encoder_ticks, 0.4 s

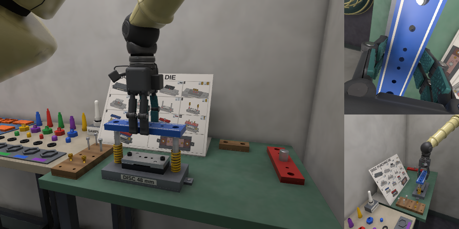R joints 161 44 16 129 -58 -58 -34, 550 -311 952, 0 0 -100, 98 -21 0, 56. Torso joints 523. Base. Camera 21 -428 1114, 97 8 -24, 8 -100 0
3884,2550,2227,3512,1385,1387,1663,56,523,0,0,2048

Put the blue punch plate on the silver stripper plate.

3877,2548,2229,3508,1387,1385,1656,46,523,0,0,2048
